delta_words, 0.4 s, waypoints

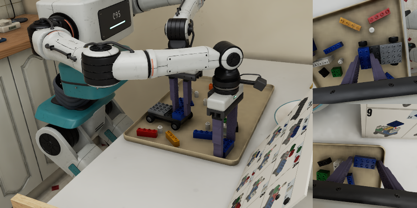R 153 534 778, 0 100 0, -56 0 -83, 75. L 45 504 940, 0 100 0, -82 0 57, 30. Base. Camera 1310, -3 45 89, 100 7 0

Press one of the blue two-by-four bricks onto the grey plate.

R right 0 close 25 L right 0 tipaway 0 open 15 B500500500
